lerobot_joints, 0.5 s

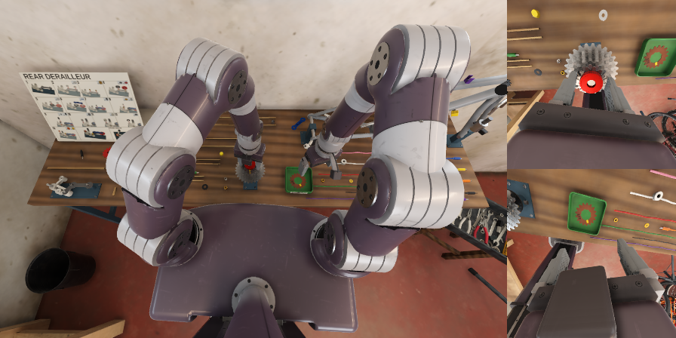R joints 1 17 36 118 0 10 -24, 334 -192 976, 0 0 -100, 39 -92 0, 93. L joints -28 29 35 102 0 13 -163, 353 34 937, 0 0 -100, -20 -98 0, 53. Torso joints 816. Base. Camera 2 2 1669, 41 2 -91, 5 -100 0
{"right_j1.pos": 0.6, "right_j2.pos": 16.7, "right_j3.pos": 35.7, "right_j4.pos": 117.8, "right_j5.pos": 0.3, "right_j6.pos": 9.8, "right_j7.pos": -24.0, "right_grip.pos": 99, "left_j1.pos": -27.8, "left_j2.pos": 28.8, "left_j3.pos": 35.5, "left_j4.pos": 102.4, "left_j5.pos": -0.3, "left_j6.pos": 13.3, "left_j7.pos": -163.1, "left_grip.pos": 56, "t1.pos": 816.0, "forward.pos": 0.0, "left.pos": 0.0, "turn_left.pos": 0.0}

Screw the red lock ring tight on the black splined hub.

{"right_j1.pos": 0.6, "right_j2.pos": 16.7, "right_j3.pos": 35.7, "right_j4.pos": 117.8, "right_j5.pos": 0.3, "right_j6.pos": 9.7, "right_j7.pos": -24.0, "right_grip.pos": 99, "left_j1.pos": -27.8, "left_j2.pos": 29.0, "left_j3.pos": 35.4, "left_j4.pos": 102.4, "left_j5.pos": 0.8, "left_j6.pos": 13.2, "left_j7.pos": -145.4, "left_grip.pos": 56, "t1.pos": 816.1, "forward.pos": -0.1, "left.pos": 0.0, "turn_left.pos": 0.0}
